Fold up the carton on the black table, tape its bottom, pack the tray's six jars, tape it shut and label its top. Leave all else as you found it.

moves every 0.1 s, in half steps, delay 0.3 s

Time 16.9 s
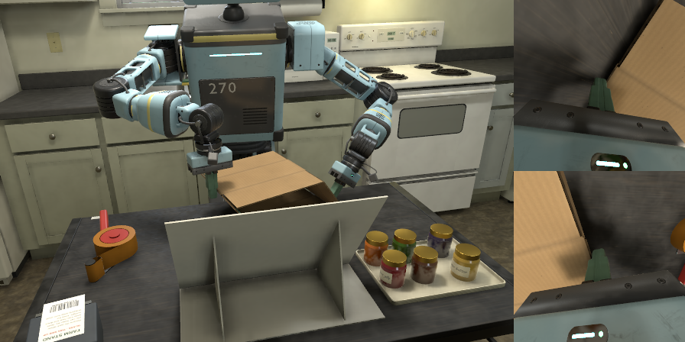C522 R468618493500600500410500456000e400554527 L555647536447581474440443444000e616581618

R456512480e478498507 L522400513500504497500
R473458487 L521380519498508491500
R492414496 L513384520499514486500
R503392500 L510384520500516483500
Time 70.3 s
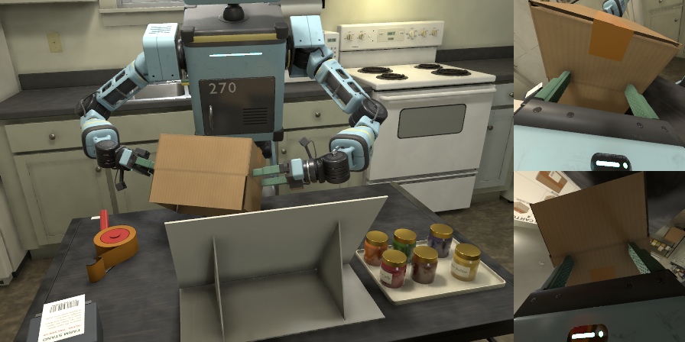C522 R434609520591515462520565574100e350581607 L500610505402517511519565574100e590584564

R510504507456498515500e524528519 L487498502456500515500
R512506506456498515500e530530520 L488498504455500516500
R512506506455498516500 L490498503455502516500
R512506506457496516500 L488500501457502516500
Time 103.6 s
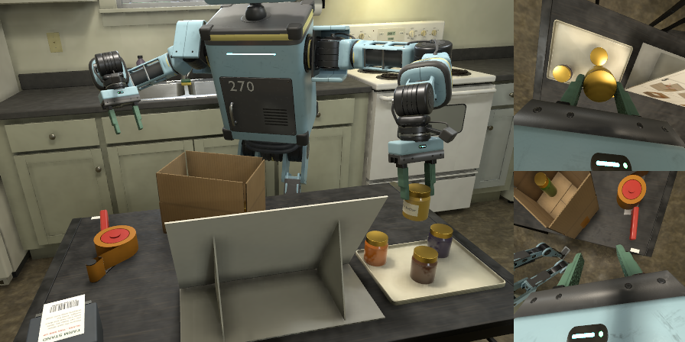C522 R403584543528588462420500440060e366566632 L588600454506597476403500475054e623535533

L388470543500512500500
L388470543501512502500
L388470543501514502500
L386468542500514500500
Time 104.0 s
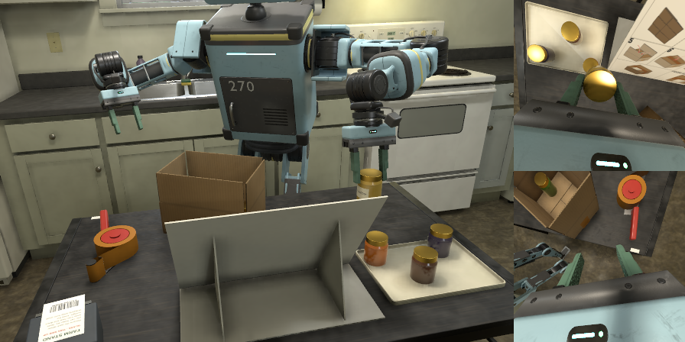C522 R403583543528588462420500440060e366566632 L563594462504597476401500485054e618532528

L385468543500512500500
L386468542500512500500e427478465
L388470543500514500500e425476469
L386476544500514500500e420478472
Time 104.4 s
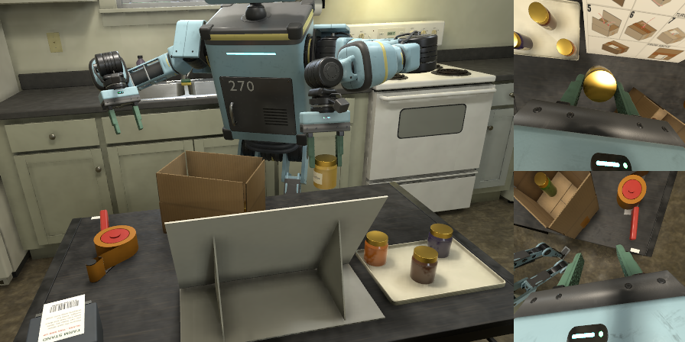C522 R403584543528588462420500440060e367566632 L538587472502597476400500495054e608530521

L387482546500514500500
L387488546501514502500
L387496549501516502500
L385498550498516501500
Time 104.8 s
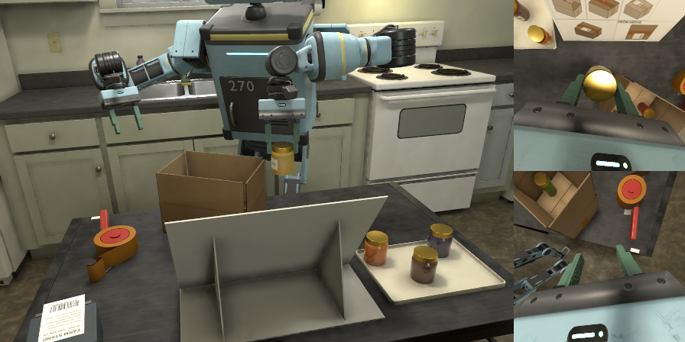C522 R403583543528588462420500440060e366566632 L513582481499597476400501505054e590525513

L385498550498516501500
L387498549500516500500e398494503
L390500549500516500500e398496510
L390502549500516500500e399500518
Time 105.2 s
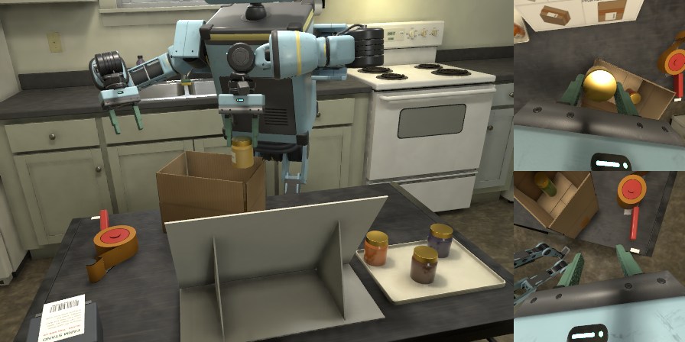C522 R403584543528588462420500440060e367566632 L487581491496597476401500516054e569524509

L398510543498516501500
L424540529498510501500
L452570513501504502500
L474594499501502502500
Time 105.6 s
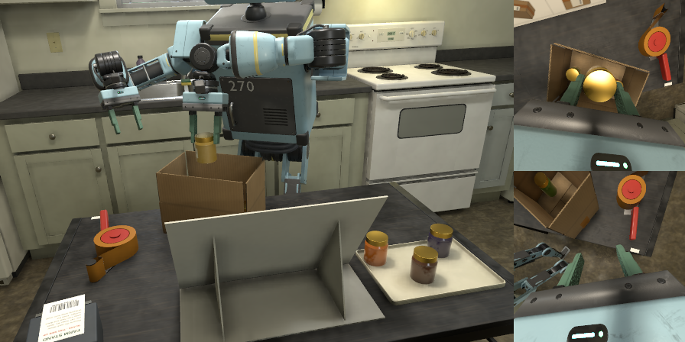C522 R403584543528588462420500440060e366566632 L463581501494597477404500528054e546523511

L485604493
L490606493
L492606496
L496602498
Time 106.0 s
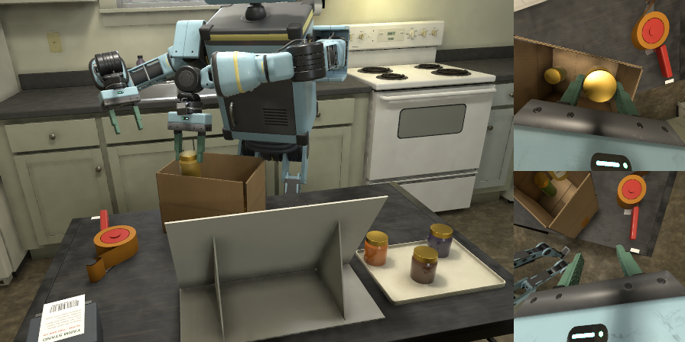C522 R403584543528588462420500440060e366566632 L453598504492597477405500532054e534532514

L499594498
L502582499
L503566500
L503548500
